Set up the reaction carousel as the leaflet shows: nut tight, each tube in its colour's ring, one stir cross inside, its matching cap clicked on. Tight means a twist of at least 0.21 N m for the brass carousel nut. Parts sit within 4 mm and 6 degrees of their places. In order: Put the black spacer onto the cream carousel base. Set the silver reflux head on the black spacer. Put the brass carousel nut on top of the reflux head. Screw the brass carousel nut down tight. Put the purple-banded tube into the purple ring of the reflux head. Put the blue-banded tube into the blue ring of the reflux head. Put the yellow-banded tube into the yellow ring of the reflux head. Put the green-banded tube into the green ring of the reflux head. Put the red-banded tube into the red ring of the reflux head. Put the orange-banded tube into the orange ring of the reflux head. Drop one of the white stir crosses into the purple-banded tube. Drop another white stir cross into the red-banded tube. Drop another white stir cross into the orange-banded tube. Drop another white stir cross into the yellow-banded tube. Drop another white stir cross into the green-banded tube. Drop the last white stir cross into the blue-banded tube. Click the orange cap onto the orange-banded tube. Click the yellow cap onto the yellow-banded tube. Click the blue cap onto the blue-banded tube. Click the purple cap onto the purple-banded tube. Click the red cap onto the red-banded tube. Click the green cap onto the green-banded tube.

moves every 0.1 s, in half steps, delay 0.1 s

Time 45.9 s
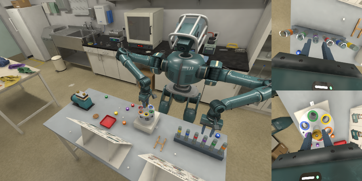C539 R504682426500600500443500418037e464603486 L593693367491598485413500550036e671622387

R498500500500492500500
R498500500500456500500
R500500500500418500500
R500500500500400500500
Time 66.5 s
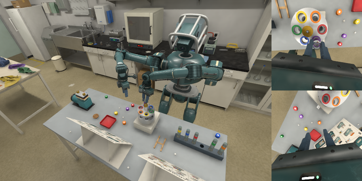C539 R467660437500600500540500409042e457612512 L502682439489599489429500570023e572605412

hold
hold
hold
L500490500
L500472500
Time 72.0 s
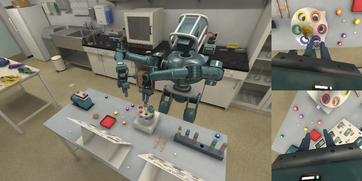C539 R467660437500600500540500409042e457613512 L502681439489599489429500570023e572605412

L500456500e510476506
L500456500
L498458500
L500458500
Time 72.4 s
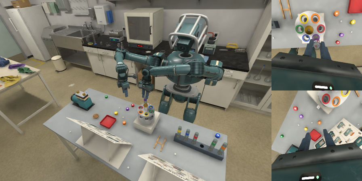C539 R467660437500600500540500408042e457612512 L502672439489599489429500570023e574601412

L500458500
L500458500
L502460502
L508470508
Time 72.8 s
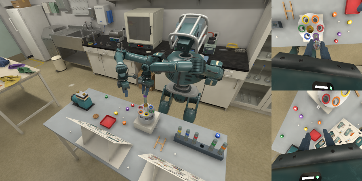C539 R467660437500600500540500409042e457612512 L502662439489599489429500570023e576598413

L516482514
L512492510
hold
hold
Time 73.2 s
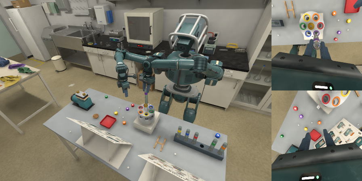C539 R467660437500600500540500409042e457612512 L505659441489599489429500570023e577595413

L492506492
L486510486
L488512490
L496512498
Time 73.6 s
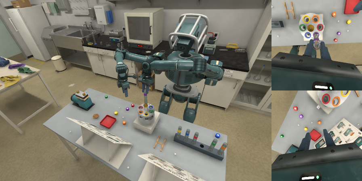C539 R467660437500600500540500409042e457612512 L503660439489599489429500570023e576596413

L500512500
L500510500
L500512500
L500516500
L500518500500500500500
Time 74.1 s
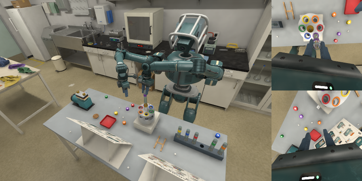C539 R467660437500600500540500409042e457612512 L502662439489599489429500570023e576597413

hold
hold
L500510500
L500502500
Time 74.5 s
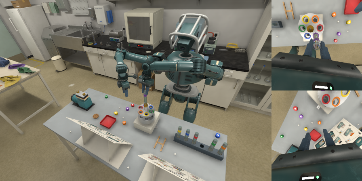C539 R467660437500600500540500409042e457613512 L503662439489599489429499570023e576597413

hold
hold
L502504500
L502508500
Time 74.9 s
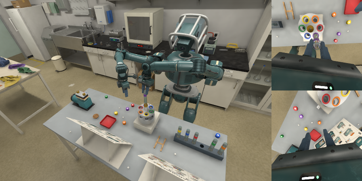C539 R467660437500600500540500408042e457613512 L503662439489599489429499570023e576597413

L500512500
L500516500
L500518500
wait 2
L498510502
L498502502
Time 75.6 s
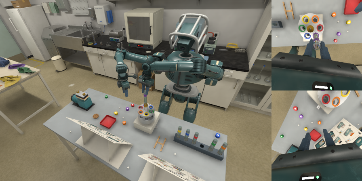C539 R467660437500600500540500409042e457613512 L503662439488599490429499570023e576597413

L498500502
L498502502
L498504502e500496504
L498508500
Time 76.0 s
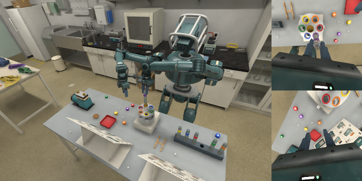C539 R467660437500600500540500408042e457612512 L502662439489599489429500570023e576597414

L500512500
L500516502
L498518502
hold
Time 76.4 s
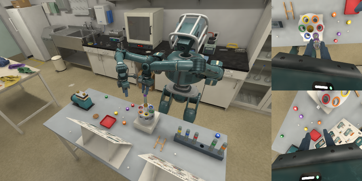C539 R467660437500600500540500409042e457612512 L502662439489599489429500570023e576597414

hold
hold
L500510500
L500502498
hold
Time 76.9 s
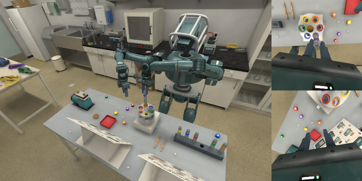C539 R467660437500600500540500409042e457613512 L502662439489599489429500570023e576597413

hold
L500504500
L500508500
L498512500
L498516500
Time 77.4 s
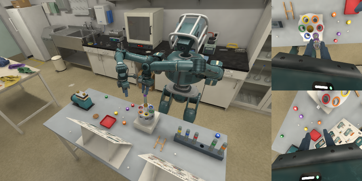C539 R467660437500600500540500409042e457612512 L502662439489599489429499570023e576597413

L500518500
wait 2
L498518500
L498516500
L498510502
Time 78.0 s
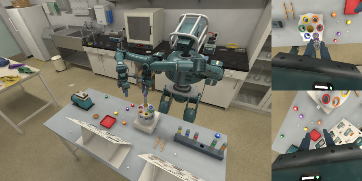C539 R467660437500600500540500409042e457612512 L502662439489599490429499570023e576597413

L498502504
hold
L500502504
L500504502
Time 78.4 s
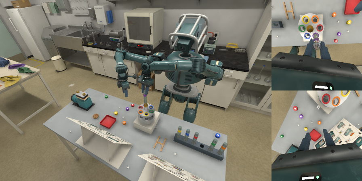C539 R467660437500600500540500408042e457613512 L502662440489599488429500570023e576597414

L500508502
L500512502
L500516502
L498518502
hold
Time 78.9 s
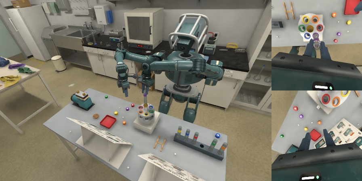C539 R467660437500600500540500409042e457612512 L502662440489599489429500570023e576597414

hold
L500504502
L502490504
L508484508
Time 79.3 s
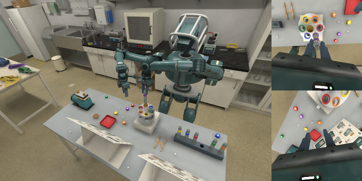C539 R467660437500600500540500409042e457613512 L502662440489599489429500570023e576597414

L516484510
L512490508
L504496502
L500500500
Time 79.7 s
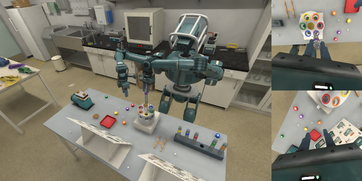C539 R467660437500600500540500408042e457612512 L505659441489599489429500570023e577595413

hold
L498502498
L490506490
L482510484
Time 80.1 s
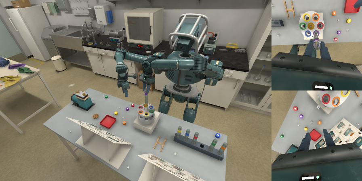C539 R467660437500600500540500409042e457612512 L504659441489599489429500570023e577595413

L488512488
L496512496
L500512500
L500510500
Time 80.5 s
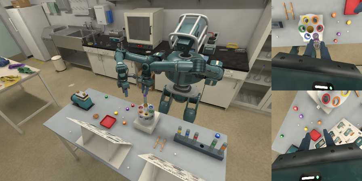C539 R467660437500600500540500409042e457612512 L502662439489599489429500570023e576597413

L500510500
L500510500
L500508500
hold
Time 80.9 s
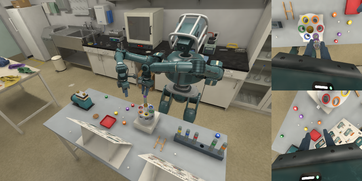C539 R467660437500600500540500409042e457612512 L502664439489599489429500570023e575598413

hold
hold
L500520500e498502502
L500540500
L500548500
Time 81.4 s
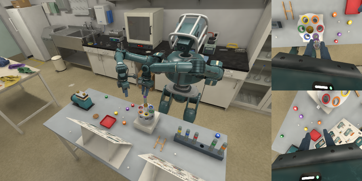C539 R467660437500600500540500409042e457613512 L502667439489599489429500570023e575599413

L500544500
L500530500
L500518500
L500512500
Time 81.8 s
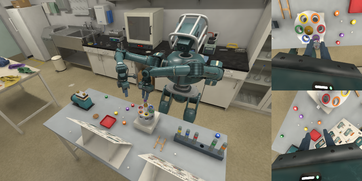C539 R467660437500600500540500408042e457613512 L502675439489599489429500570023e573602412

L498510500
L498510500
L500510500
hold
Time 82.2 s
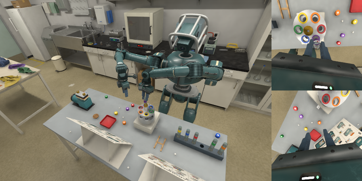C539 R467660437500600500540500409042e457613512 L502678439489599489429500570023e573603412

hold
hold
L498514500
L498528500
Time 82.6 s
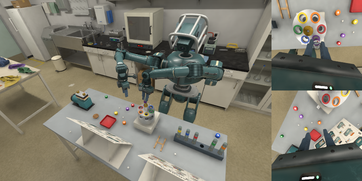C539 R467660437500600500540500409042e457613512 L502678439489599489429500570023e573603412

L500526500
L500518498
hold
hold
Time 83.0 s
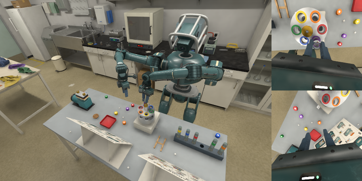C539 R467660437500600500540500409042e457612512 L502682439489599489429500570023e572605411

hold
L498492500
L498474500
L498460498
L500456498
